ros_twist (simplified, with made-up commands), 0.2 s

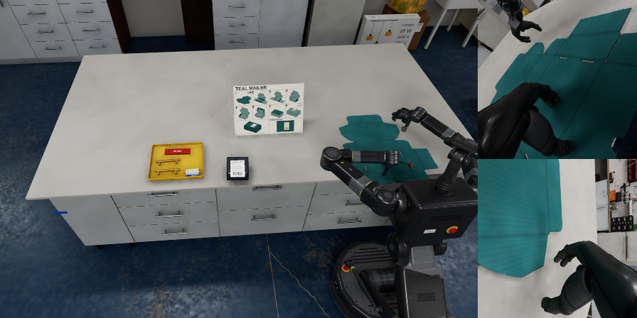R 739 -207 40, 28 -49 -83, 81 58 -7, 66, tips 15 6 124, 23 87 126, 6 87 125, -10 41 66, -21 39 59. L 400 17 17, 1 0 -100, -86 51 -1, 70, tips 15 -3 124, 23 -89 125, 6 -87 125, -10 -40 66, -22 -39 60. Base. Camera -693 936 1466, 65 -6 -76, -8 -100 0

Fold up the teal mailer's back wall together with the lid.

right_twist: {linear: {x: -0.008, y: 0.010, z: -0.084}, angular: {x: -0.03, y: -0.05, z: 0.00}}
right_gripper: {position: 0.066}
right_thumb: {thumb_x: 0.000, thumb_y: 0.000, thumb_z: 0.000}
right_index: {index_x: 0.000, index_y: 0.000, index_z: 0.000}
right_middle: {middle_x: 0.000, middle_y: 0.000, middle_z: 0.000}
right_ring: {ring_x: 0.000, ring_y: 0.000, ring_z: 0.000}
right_little: {little_x: 0.000, little_y: 0.000, little_z: 0.000}
left_twist: {linear: {x: -0.002, y: 0.002, z: 0.001}, angular: {x: 0.00, y: 0.00, z: 0.00}}
left_gripper: {position: 0.069}
left_thumb: {thumb_x: 0.001, thumb_y: -0.007, thumb_z: 0.001}
left_index: {index_x: 0.000, index_y: 0.000, index_z: 0.000}
left_middle: {middle_x: 0.000, middle_y: -0.005, middle_z: 0.001}
left_ring: {ring_x: 0.000, ring_y: 0.000, ring_z: 0.000}
left_little: {little_x: 0.000, little_y: 0.000, little_z: 0.000}
cmd_vel: {linear: {x: 0.000, y: 0.000}, angular: {z: 0.00}}
